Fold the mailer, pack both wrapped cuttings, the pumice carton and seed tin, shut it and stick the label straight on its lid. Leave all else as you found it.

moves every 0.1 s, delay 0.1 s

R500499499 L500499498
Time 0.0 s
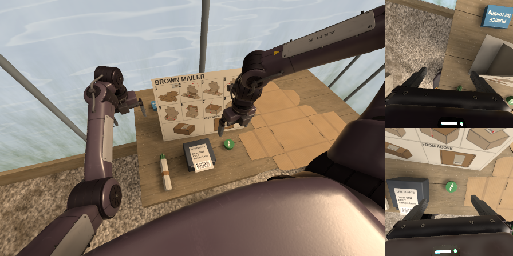C555 R542637345500600500592500540110e591518315 L434636358500600500592500540110e444602270 E477555

E510497
R500499498 E535491
E564484
E582480
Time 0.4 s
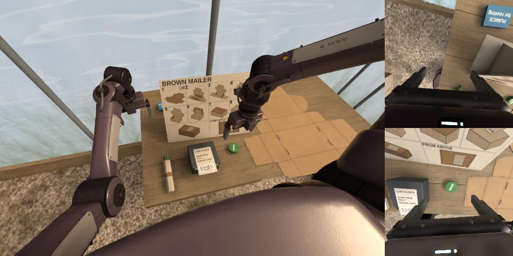C553 R556637339500600500596500528110e600518303 L450637365500600500596500528110e448603277 E484553

E578481
E554487
hold
hold
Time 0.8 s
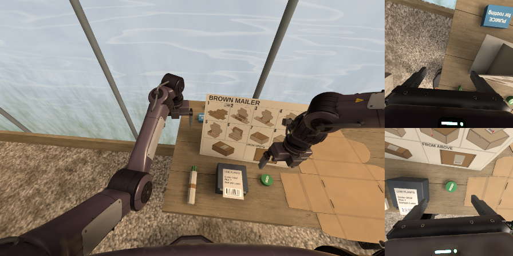C550 R582638319500600500600500501110e615519272 L487638373500600500600500501110e462604289 E500549

hold
hold
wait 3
R499496499e498497503 L499496499e500494503
R499489499e498490503 L499489499e500488503
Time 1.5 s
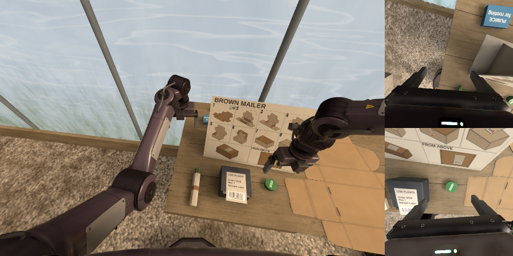C550 R583638318500600500600500500110e615519271 L488638373500600500600500500110e462604289 E500549

R499482499e499484503 L499482499e500481502
R499477498e499480502 L499477498e500477502
R499474498e499478501 L498474498e500476503
R499475499e499478501 L499475499e500476503
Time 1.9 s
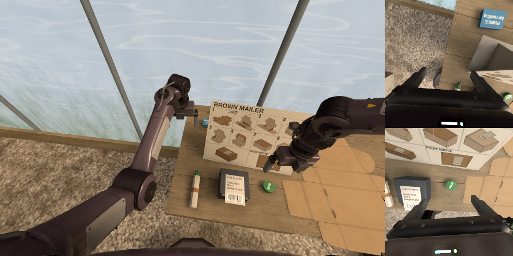C550 R583637318500600500600500500110e615519270 L488636373500600500600500500110e462604289 E500549

R499478499e499480503 L499478499e500477503
R499480499e498481504 L499481499e500478502
R499480499e498481503 L499480499e500478502
R499480499e499481503 L499480498e500478502
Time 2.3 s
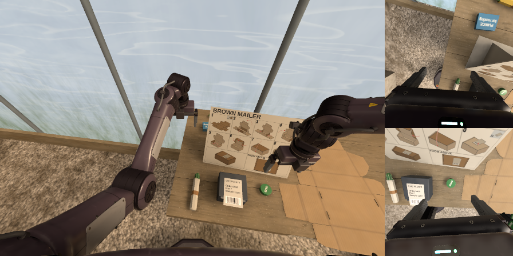C550 R583636318500600500600500500110e615520270 L488636373500600500600500500110e462604289 E500549

R499479498e499480503 L499480498e500477502
R499479498e498480503 L499480498e500477502
R499481499e498481504 L499481499e500478503
R499486499e498484506 L499486499e499480502
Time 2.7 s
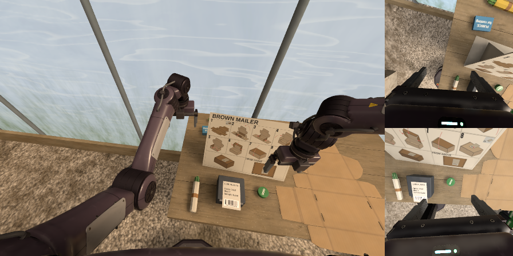C549 R582637318500600500600500500110e615519270 L488636373500600500600500500110e463603289 E500549

R499493499e498491506 L499493499e499486502
hold
hold
hold
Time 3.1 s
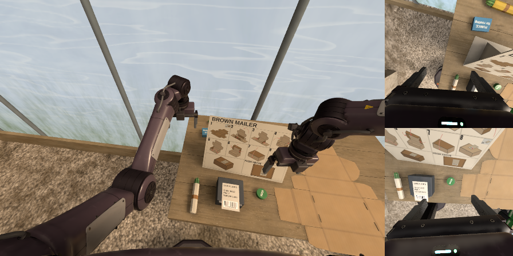C550 R582638318500600500600500500110e615519271 L488638373500600500600500500110e462604289 E500549

hold
R499498498
B500498500
B499494499
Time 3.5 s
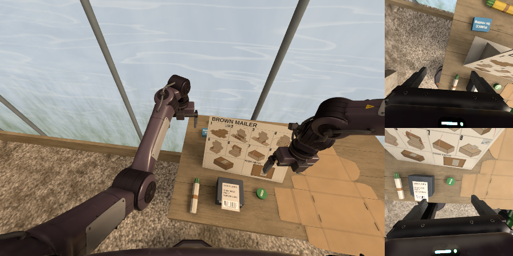C550 R583638318500600500600500500110e616519271 L488638373500600500600500500110e463604289 E500549

B498489499
B497484498
B496479497
B495475496
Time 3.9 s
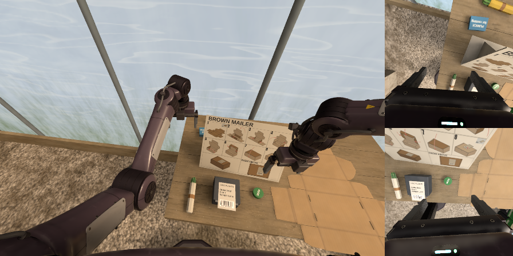C550 R583638318500600500600500500110e615519271 L489638373500600500600500500110e462604289 E500549

B494471496
B493466496
B493462496
B492459495
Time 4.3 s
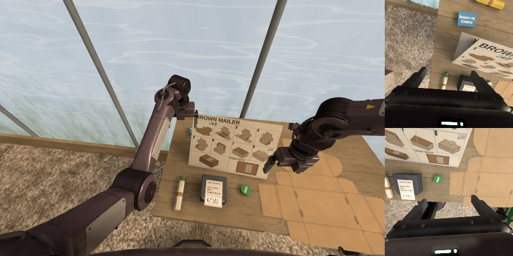C550 R583638318500600500600500500110e616519271 L489638373500600500600500500110e463604289 E500549

B492456494
B491453493
B490450493
B490447493
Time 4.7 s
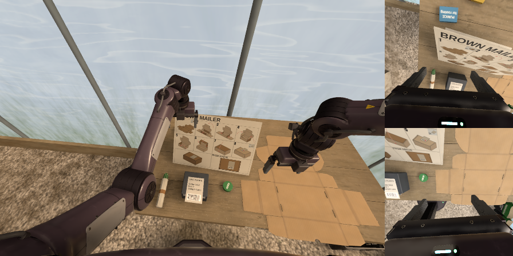C550 R583638318500600500600500500110e613519272 L488638373500600500600500500110e460604289 E500549

B490445493
B489443493
B489442493
B489441493
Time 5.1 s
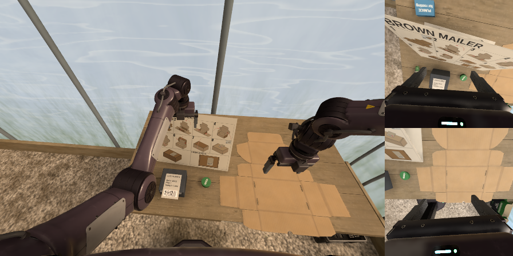C550 R583638318500600500600500500110e615519271 L488638373500600500600500500110e463604289 E500549

B489441492
B488441492
B488442492
B489443493
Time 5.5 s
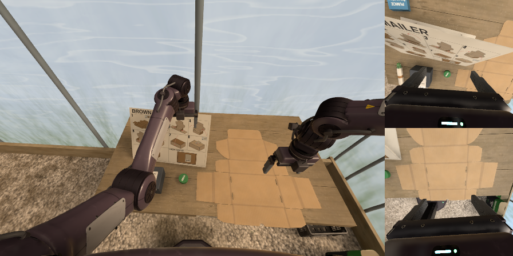C550 R582638318500600500600500500110e612519272 L488638373500600500600500500110e459604289 E500549

B489444493
B489445493
B490447493
B491449493
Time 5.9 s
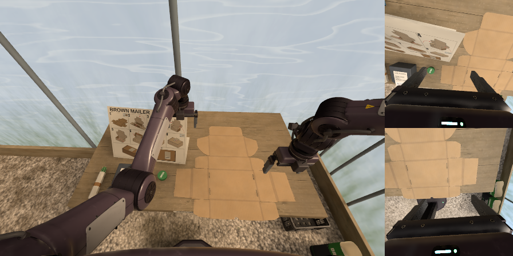C550 R582638318500600500600500500110e615519271 L488638373500600500600500500110e462604289 E500549

B491452494
B491455495
B492459495
B493462495
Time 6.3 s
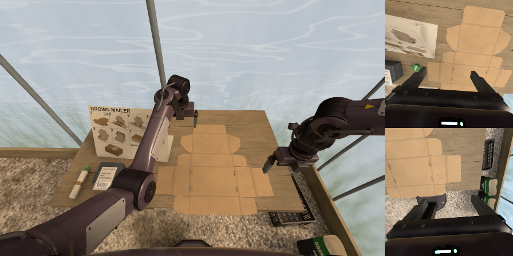C550 R582638318500600500600500500110e614519271 L488638373500600500600500500110e462604289 E500549

B494466495
B494470496
B495475497
B496479497
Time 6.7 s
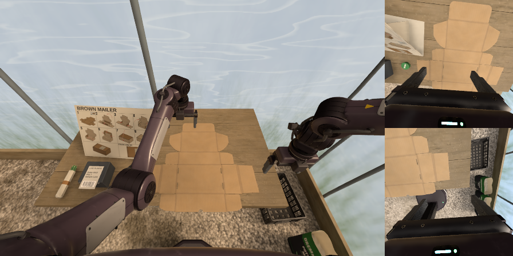C549 R582638318500600500600500500110e613519272 L487638373500600500600500500110e460604289 E500549

B497484498
B498488499
B499493499
hold
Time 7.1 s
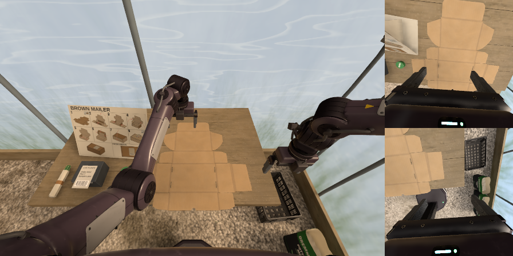C549 R582638318500600500600500500110e614519272 L487638373500600500600500500110e461604289 E500549

hold
hold
hold
hold
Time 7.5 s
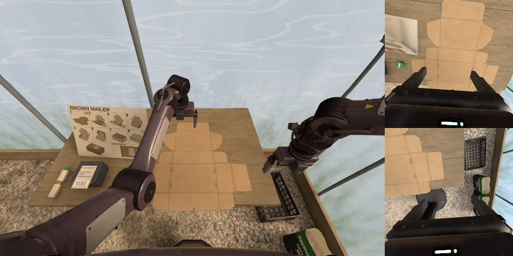C550 R583638318500600500600500500110e616519271 L488638373500600500600500500110e463604289 E500549

hold
hold
hold
hold
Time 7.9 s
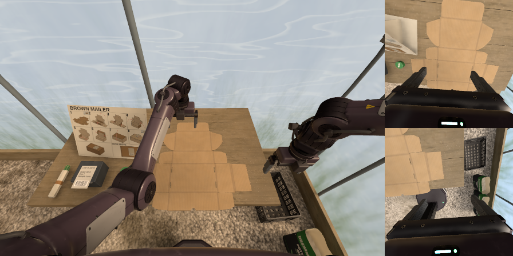C550 R582638318500600500600500500110e615519271 L488638373500600500600500500110e462604289 E500549

hold
R500499499
R504498501501501500500
R511497505503503500500
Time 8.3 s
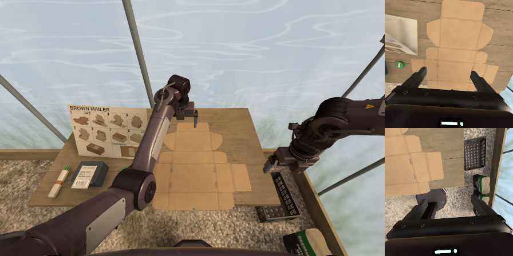C550 R584638319500600501600500499110e616519270 L488638373500600500600500500110e463604289 E500549

R518496509505506499500
R524495511506507499500
R530495511507508500500
R535495512508510500500
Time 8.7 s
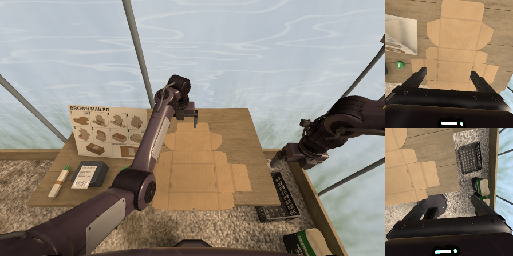C550 R594636324501600509599500489110e621522263 L488638373500600500600500500110e462604289 E500549

R539497511508512499500
R541500509508513499500
R541505506508513500500e515526475
R539511502507513501500e515533475
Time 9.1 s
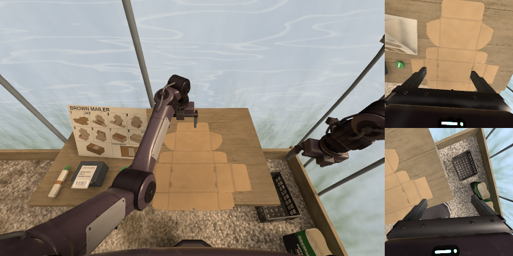C550 R612637328503598521596503471110e627530252 L488638373500600500600500500110e462604289 E500549

R535517499506512502500e512536478
R527523498506511502500e509540482
R517531498504510503500e506546488
R505537500502508503500e503553493 Le500499503
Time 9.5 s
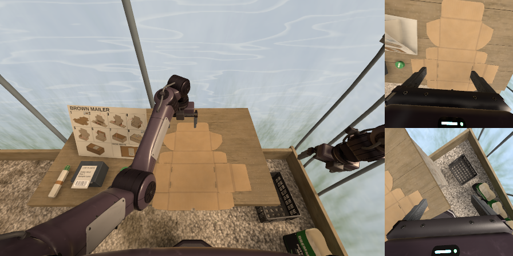C549 R624648329503596528589510455110e631547244 L488638373500600500600500500110e462604289 E500549

R492542503501505504500e499556498
R478543510501502504500e494556507
R468544512500499503500e489555513
R458538519500496503500e484551522
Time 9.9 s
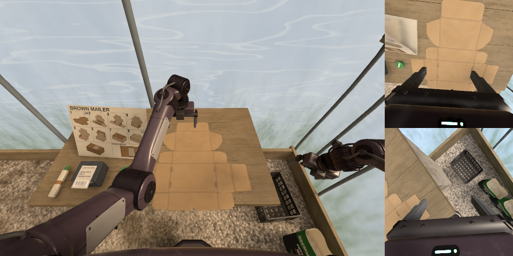C549 R617668333498596528586516452110e629570246 L488638373500600500600500500110e462604289 E500549

R450534523499494502500e480545530
R445528526499491500500e477537535
R442521528500489499500e475530538
R443514529501488498500e474523539
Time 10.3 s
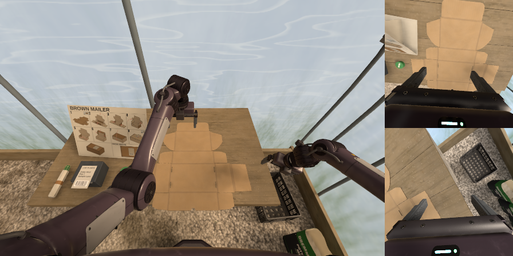C550 R594682345493596526592516463110e619587259 L488638373500600500600500500110e462604289 E500549

R445507529501487497500e472517539
R449501528501487495500e472511538
R454498525502488494500e473506536
R459495524503488494500e475503532
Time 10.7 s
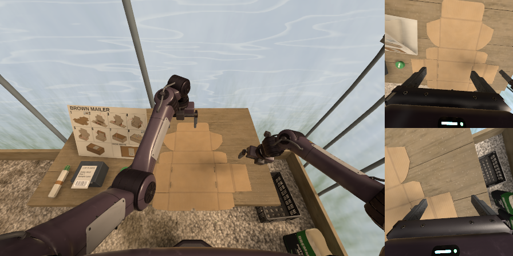C550 R571683357495596526598510483110e608592275 L488638373500600500600500500110e462604289 E500549

R465492521503489495500e476500528
R471491518502491495500e478498524
R477491514502493495500e481497521
R482493510502495496500e486498515
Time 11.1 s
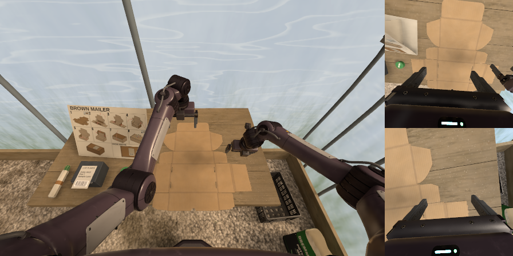C550 R557680367499596530600502498110e600591285 L488638373500600500600500500110e463604288 E500549

R489494507502496497500e490498510
R494496503
hold
hold
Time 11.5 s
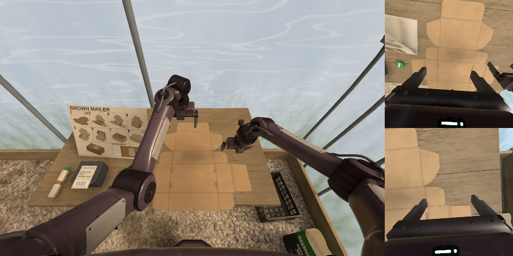C550 R555679368500595531600500501110e597590288 L488638373500600500600500500110e463604289 E500549

hold
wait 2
R498498498
hold
hold
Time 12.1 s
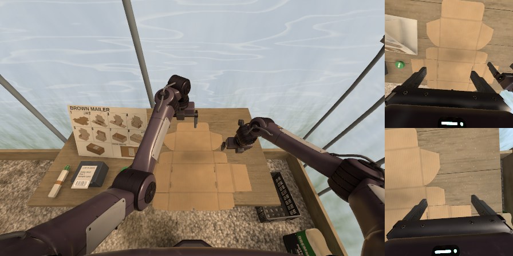C550 R555679368500595531600500501110e598590288 L488638373500600500600500500110e463604288 E500549

R500499498
L498499500501500500500
L493500503503499502500
L486500508507498504500
L480500514511497506500
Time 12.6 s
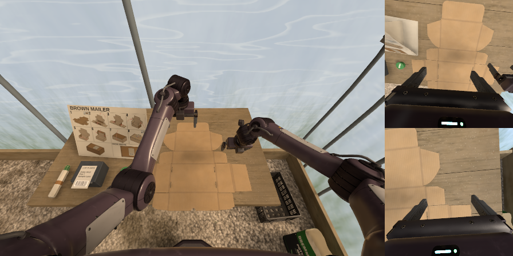C550 R555679368500595531600500501110e598590287 L486638374497600503600503501110e460605288 E500549

L476501518514497507500
L473502518516498508500
L473504517518500509500e467503502
L475507514518502508500e462501501
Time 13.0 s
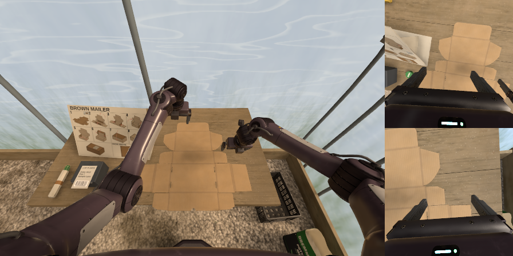C550 R555679368500595531600500501110e598590287 L476639382485596525599514507110e447607288 E500549

L478510509517504506500e459500498
L484513504516505503500e456497497
L489516500514506499500e455493497
L490522493510506495500e456488497
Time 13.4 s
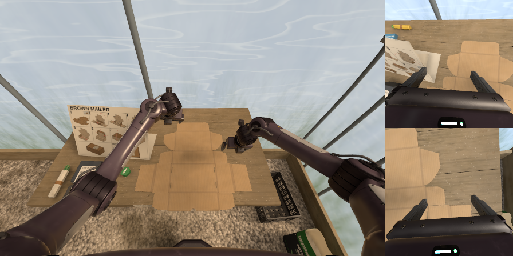C550 R555679368500595531600500501110e598590287 L468645386482584552598519504110e427607286 E500549

L489530482504505493500e458486496
L486536470498505493500e460484494
L482540461493503493500e464484493
L478541455490501493500e468485492
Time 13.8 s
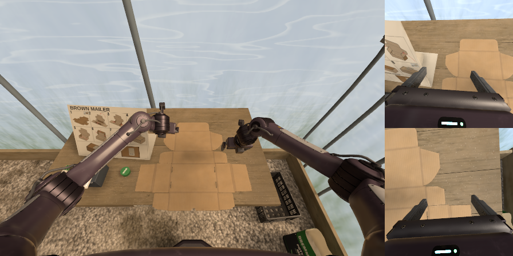C550 R555679368500595531600500501110e598590287 L463659377492584553599511498110e409600282 E500549

L476538452488499494500e473486491
L476531455487498495500e479487493
L479524460488497496500e484489494
L484517469491497498500e490493496
